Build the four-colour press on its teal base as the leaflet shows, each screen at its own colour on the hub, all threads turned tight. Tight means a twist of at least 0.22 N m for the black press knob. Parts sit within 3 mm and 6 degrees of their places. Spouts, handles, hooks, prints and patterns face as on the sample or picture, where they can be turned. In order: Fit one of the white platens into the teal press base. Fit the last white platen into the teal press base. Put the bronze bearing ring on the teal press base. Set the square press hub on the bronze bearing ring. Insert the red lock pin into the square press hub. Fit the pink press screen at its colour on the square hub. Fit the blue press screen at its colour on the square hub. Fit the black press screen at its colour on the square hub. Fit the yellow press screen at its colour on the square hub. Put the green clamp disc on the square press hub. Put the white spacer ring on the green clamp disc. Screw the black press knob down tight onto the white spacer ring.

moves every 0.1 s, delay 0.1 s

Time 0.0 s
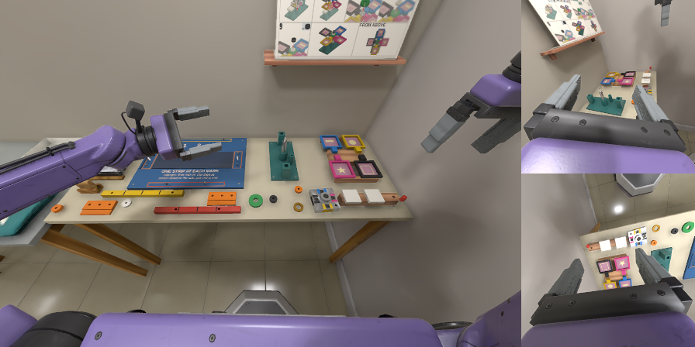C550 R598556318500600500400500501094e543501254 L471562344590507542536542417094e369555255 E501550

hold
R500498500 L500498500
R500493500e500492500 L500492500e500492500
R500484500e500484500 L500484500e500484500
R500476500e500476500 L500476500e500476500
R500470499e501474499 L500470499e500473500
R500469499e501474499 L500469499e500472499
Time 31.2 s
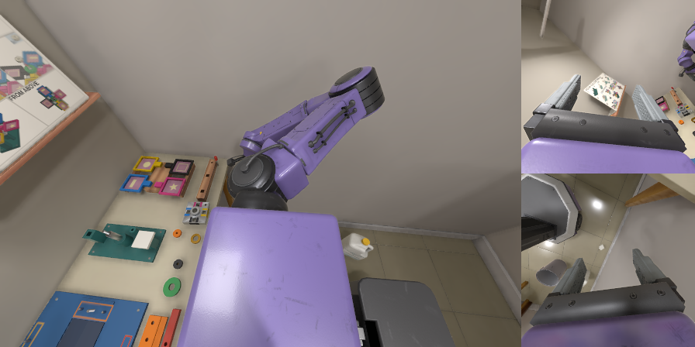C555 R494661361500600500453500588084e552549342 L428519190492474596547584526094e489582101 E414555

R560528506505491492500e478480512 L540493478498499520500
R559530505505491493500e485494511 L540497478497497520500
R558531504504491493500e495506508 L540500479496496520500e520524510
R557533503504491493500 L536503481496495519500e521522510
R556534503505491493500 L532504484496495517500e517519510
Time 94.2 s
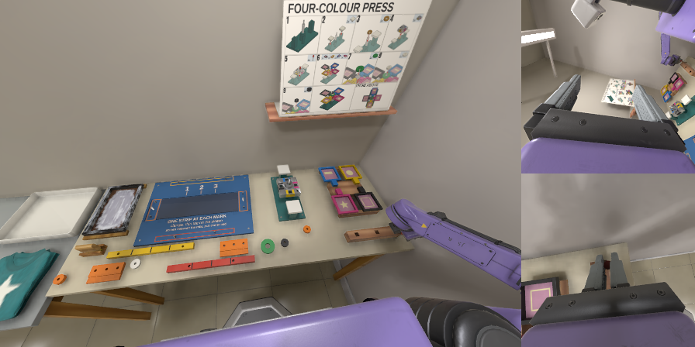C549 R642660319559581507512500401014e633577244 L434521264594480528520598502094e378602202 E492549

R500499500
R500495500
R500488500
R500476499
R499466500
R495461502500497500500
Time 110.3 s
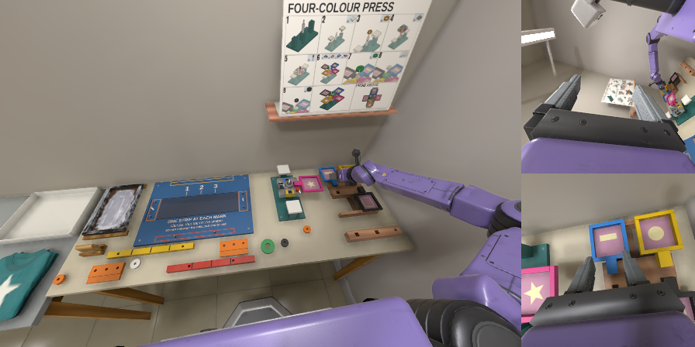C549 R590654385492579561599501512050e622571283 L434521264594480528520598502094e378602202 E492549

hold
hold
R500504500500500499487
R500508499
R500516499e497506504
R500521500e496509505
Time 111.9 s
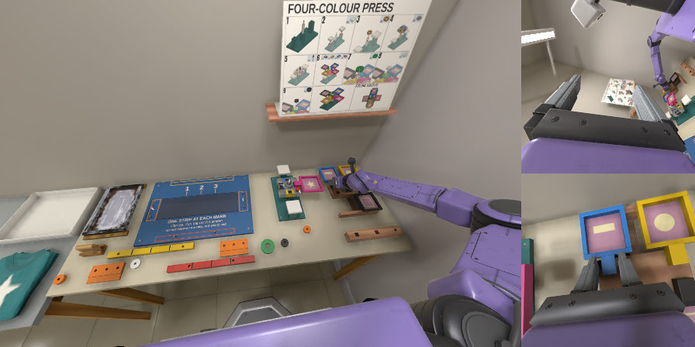C549 R591665385493579561599500512037e620575286 L434521264594480528520598502094e378602202 E492549

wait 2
R500499500
R500495500
R500488500
R500477500
R499468499
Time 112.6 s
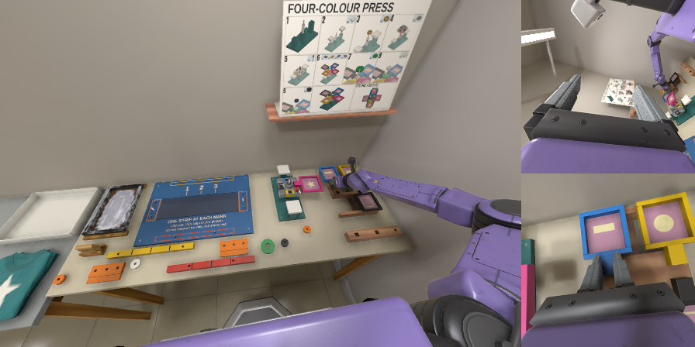C549 R591664385493579561599500512023e620575286 L434521264594480528520598502094e378602202 E492549

R494462499
R487460498
R473462498
R460465497
R448469497
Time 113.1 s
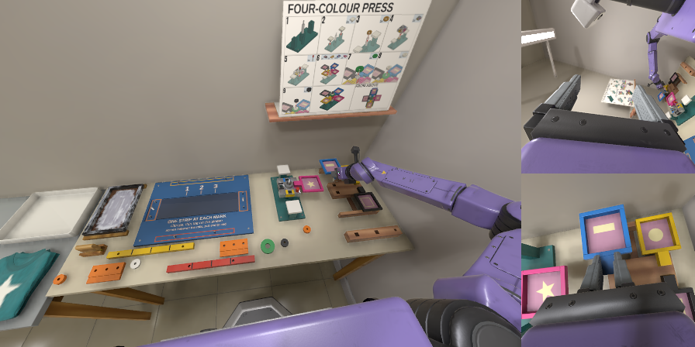C549 R587648385493579561599500512023e623570282 L434521264594480528520598502094e378602202 E492549

R442472496
R439478496
R437484496
R435491495
R434494495e471496532
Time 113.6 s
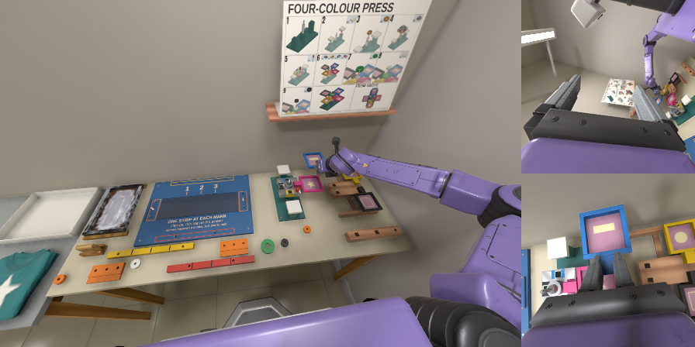C549 R562637383493579561599500511023e618566290 L434521264594480528520598502094e378602202 E492549

R436497495e469497531
R441499496e468500529
R452505496
R466510497
R481513498
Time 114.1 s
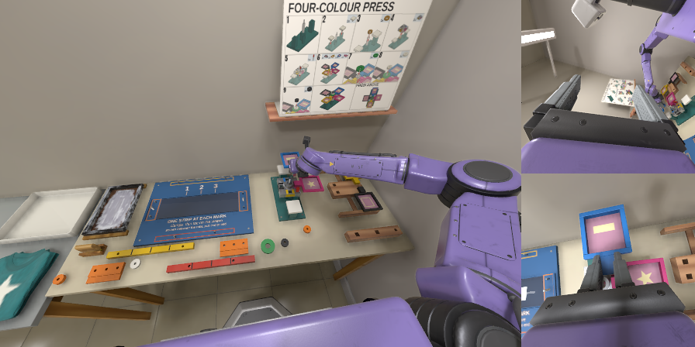C549 R535635381493579561599499512023e604564303 L434521264594480528520598502094e378602202 E492549

R492512499
R498508500
hold
hold
hold
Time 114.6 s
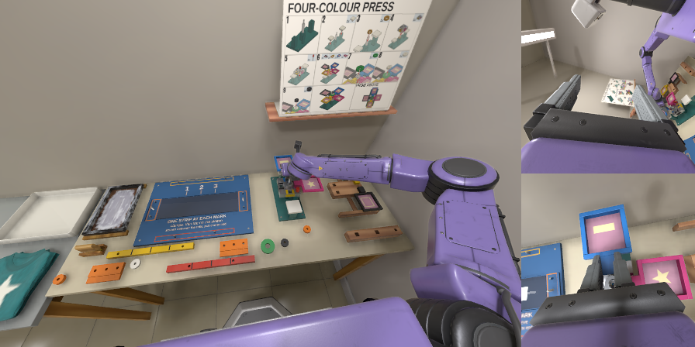C549 R530640381493579561599500512023e600566306 L434521264594480528520598502094e378602202 E492549

R501501500
R501503500
R501506500
R501509500
R500513500
R500516500
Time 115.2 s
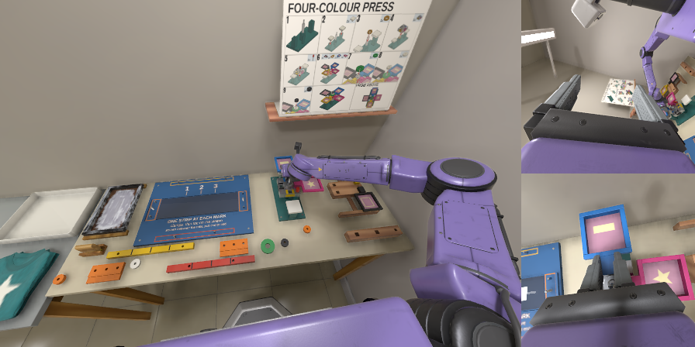C549 R530642381493579561599500512023e600567306 L434521264594480528520598502094e378602202 E492549

R499517500
R499517500
R499513500
R500508500
R500503500
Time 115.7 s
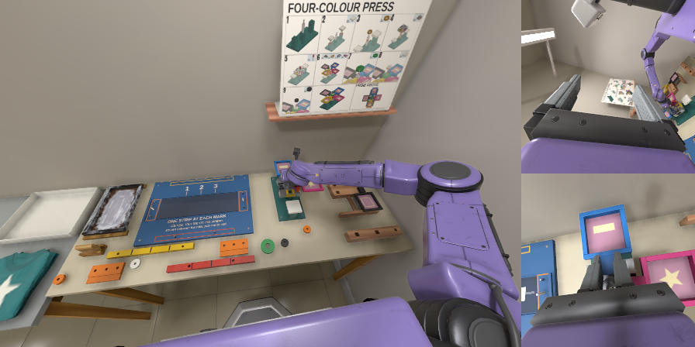C549 R530649381493579561599500512023e598570307 L434521264594480528520598502094e378602202 E492549

hold
hold
hold
R500502500500500500510
R500502500500500500505
R500501500
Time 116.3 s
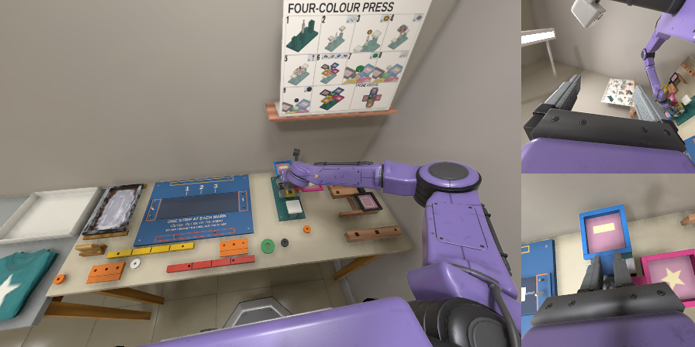C549 R530649381493579561599500512031e598571307 L434521264594480528520598502094e378602202 E492549

hold
hold
R501498500
R501496500
R500490500
